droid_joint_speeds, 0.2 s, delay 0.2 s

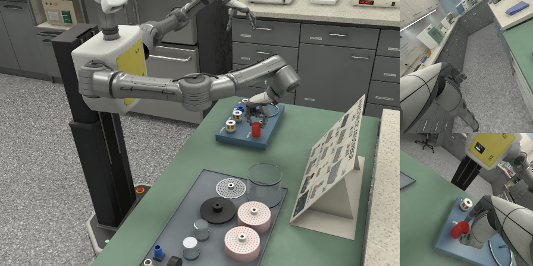R joints 88 22 -73 59 124 -104 -110, 638 -13 96, 0 0 -100, -98 22 0, 16, tips 15 28 134, 17 73 134, 7 47 77, -11 44 68. L joints -5 81 38 131 74 -99 50, 444 541 274, -1 -1 -100, -93 -36 1, 104, tips 9 10 133, 25 -112 135, 7 -113 135, -11 -113 131. Torso joints 692. Base. Camera 889 -1303 954, -29 77 -56, 95 31 -7

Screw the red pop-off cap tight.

[0.00, 0.65, -0.28, 1.00, -0.04, 1.51, 1.77, 0.99, 0.000, 0.000, 0.000, 0.000, 0.000, 0.000, 0.000, 0.000, -0.006, 0.000, 0.005, -0.013, 0.01, 0.01, 0.02, -0.01, 0.02, -0.01, -0.01, 0.00, 0.000, 0.000, 0.000, 0.000, 0.000, 0.000, 0.000, 0.000, 0.000, 0.000, 0.000, 0.000, -0.010, 0.000, 0.000, 0.00]
